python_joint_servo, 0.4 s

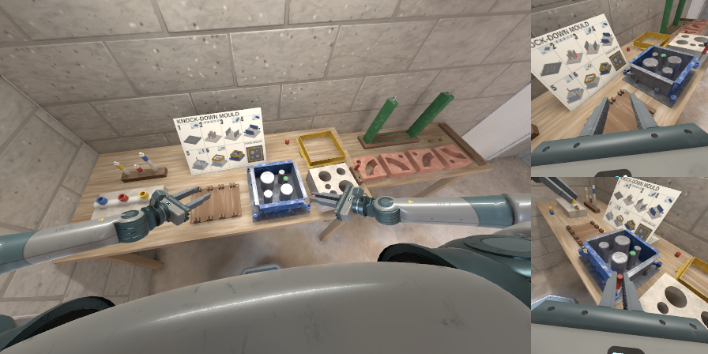R joints 29 76 -87 126 -36 -15 -94, 416 -259 954, 56 60 -58, 73 -68 0, 13. L joints 47 66 -97 130 -13 -33 -106, 487 191 987, 62 -53 -58, -65 -76 0, 50. Torso joints 907. Base. Head -9 57. Camera 123 -11 1618, 53 -8 -84, -15 -99 0
right.servo_j([0.508, 1.334, -1.510, 2.201, -0.629, -0.265, -1.645])
right.gripper.move(0.013)
left.servo_j([0.829, 1.147, -1.695, 2.270, -0.225, -0.576, -1.847])
left.gripper.move(0.050)
torso.move(0.907)
base.move(0.000, 0.000, 0.000)
head.move(-0.152, 0.998)

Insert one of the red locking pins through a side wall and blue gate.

right.servo_j([0.507, 1.319, -1.522, 2.179, -0.690, -0.259, -1.598])
right.gripper.move(0.000)
left.servo_j([0.832, 1.148, -1.697, 2.274, -0.221, -0.579, -1.850])
torso.move(0.905)
head.move(-0.150, 0.997)
